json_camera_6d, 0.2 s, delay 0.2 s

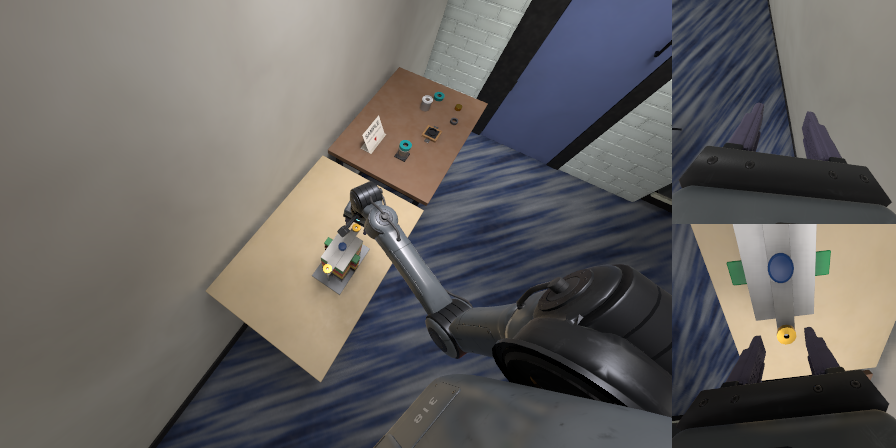R 72 6 885, -3 36 93, -88 -46 15, 54. L -674 662 357, -51 69 52, -62 -71 33, 54. Base. Head -41 65. Camera 1020, 0 -42 -91
{"right": {"position": [0.072, 0.006, 0.885], "rotation": [-0.483, 0.813, -0.326, -0.875, -0.460, 0.151], "gripper": 0.054}, "left": {"position": [-0.674, 0.662, 0.357], "rotation": [-0.594, 0.156, -0.789, -0.622, -0.711, 0.327], "gripper": 0.054}, "base": [0.000, 0.000, 0.000], "head": [-0.713, 1.139]}

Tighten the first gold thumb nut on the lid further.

{"right": {"position": [0.108, 0.047, 0.816], "rotation": [-0.497, 0.845, -0.197, -0.854, -0.516, -0.060], "gripper": 0.054}, "left": {"position": [-0.673, 0.662, 0.357], "rotation": [-0.595, 0.155, -0.789, -0.621, -0.711, 0.329], "gripper": 0.054}, "base": [0.000, 0.000, 0.000], "head": [-0.712, 1.139]}
